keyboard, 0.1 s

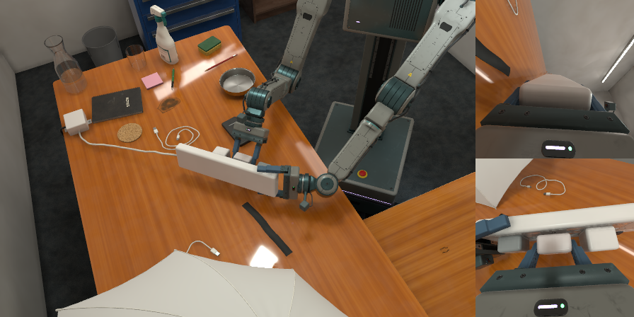R -80 1163 878, -29 71 -64, -89 4 44, 60. L -26 1170 798, -99 -1 15, 4 -99 17, 94. Camera 1282, -7 79 60, 100 9 0

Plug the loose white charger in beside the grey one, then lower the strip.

R> d1 w2 x10 L> x11
